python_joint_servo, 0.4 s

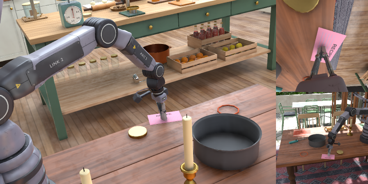R joints -21 74 64 -3 33 11, 550 210 779, 14 3 -99, -22 98 -1, 0. Camera 68 -736 1394, 34 84 -43, 90 -43 -11
arm.servo_j([-0.373, 1.300, 1.123, -0.047, 0.582, 0.188])
arm.gripper.move(0.000)

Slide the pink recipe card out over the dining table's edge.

arm.servo_j([-0.384, 1.296, 1.165, -0.046, 0.556, 0.199])
